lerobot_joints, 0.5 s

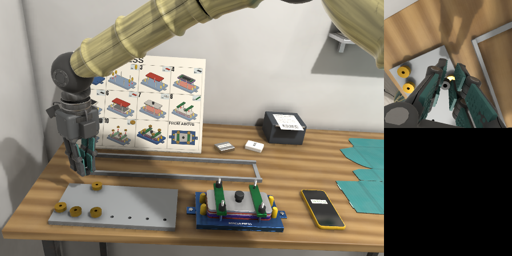R joints 117 -7 34 69 -33 -57 23, 862 130 80, 0 0 -100, 33 -94 0, 15. Torso joints 645. Base. Camera 172 249 533, 76 -47 -46, -49 -87 7
{"j1.pos": 117.1, "j2.pos": -6.9, "j3.pos": 34.4, "j4.pos": 68.7, "j5.pos": -32.8, "j6.pos": -56.7, "j7.pos": 22.8, "grip.pos": 13, "t1.pos": 644.6, "forward.pos": 0.0, "left.pos": 0.0, "turn_left.pos": 0.0}

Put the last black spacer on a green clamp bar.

{"j1.pos": 127.0, "j2.pos": 0.6, "j3.pos": 29.4, "j4.pos": 87.1, "j5.pos": -31.1, "j6.pos": -48.9, "j7.pos": 34.8, "grip.pos": 6, "t1.pos": 644.4, "forward.pos": 0.0, "left.pos": 0.0, "turn_left.pos": 0.0}
